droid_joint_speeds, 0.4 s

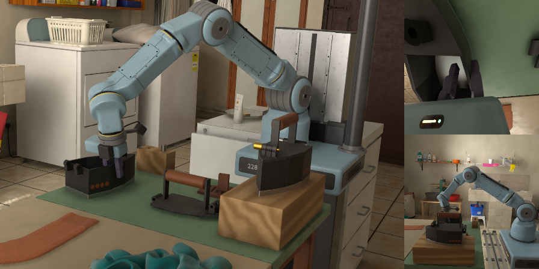R joints 17 55 -15 80 -12 69 -50, 562 -261 51, -25 0 -97, 0 100 0, 24. Torso joints 520. Base. Camera 1660 542 467, -87 -45 -22, -47 88 6

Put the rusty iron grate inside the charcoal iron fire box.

[-0.08, -0.23, -0.08, 0.10, 0.00, 0.18, -0.01, 0.58, 0.000, 0.000, 0.000, 0.000]
